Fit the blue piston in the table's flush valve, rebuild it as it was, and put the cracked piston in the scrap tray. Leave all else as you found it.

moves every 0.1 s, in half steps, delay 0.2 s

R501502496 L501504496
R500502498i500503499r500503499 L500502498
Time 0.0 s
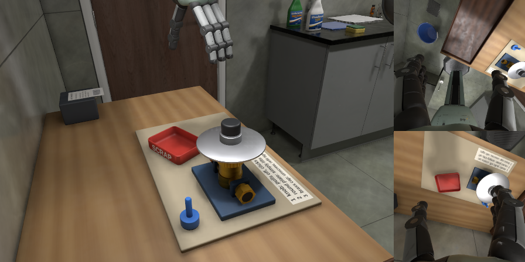C529 R499534403499600500569501428126t500425645i523574647m500574647r477574647e564453438 L561507275500600501431499573126t500576645i523426647m500426647r477426647e639448295

Ri500511495r500511495
Ri500517491r500517491
Ri500521487r500521487
Ri500517489r500517489
Ri500512492r500512492
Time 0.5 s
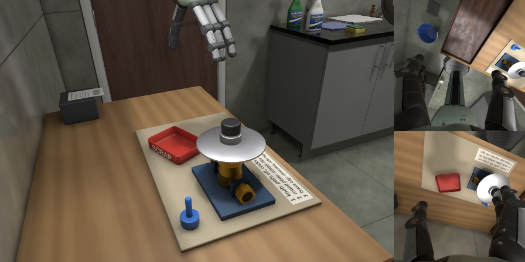C529 R499534403499600500569500428126t500425645i523586641m500574647r477586641e564453439 L561507275500600501431500573126t500576645i523426647m500426647r477426647e639448295

Ri500508494r500508494
hold
hold
R501502492500510500500t500504500m500496500
R504504487502524498500t500507500m500493500
R505510483502534498500t500510500m500490500e493508505
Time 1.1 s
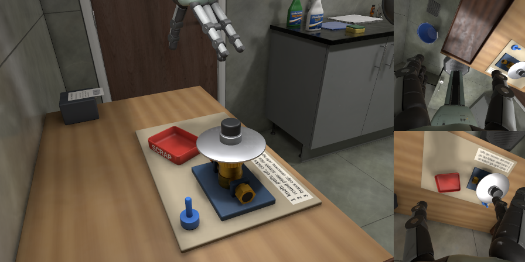C529 R499534403499600500569500428126t500424645i523602630m500574647r477602630e564453438 L561507275500600501431500573126t500576645i523426647m500426647r477426647e639448295

R507512479500536500500t500511500m500490500e501502504
R510514474500536500500t500509500m500490500e499504506
R513516471500536500500t500508499m500490499e494514511
R514520465500536500500t500506499m500489499
R516522463500536500500t500506500m500489500
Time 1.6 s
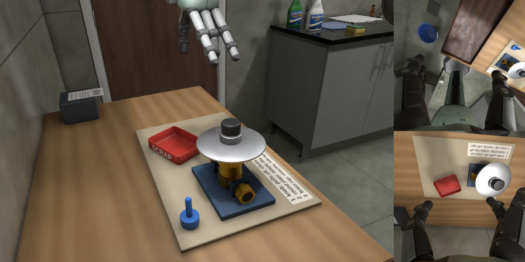C529 R501536399500600500546500411106t500437646i523602629m500560647r477602629e563453437 L561507275500600501431500573126t500576645i523426647m500426647r477426647e639448295

R516522463500536500500t500507500m500489500
R516520463500536500500t500508500m500489500
R516520461500536500500t500509500m500488500
R516520461500536500500t500509500m500489500e488512504
R516520463500536500500t500509500m500495500e495502497
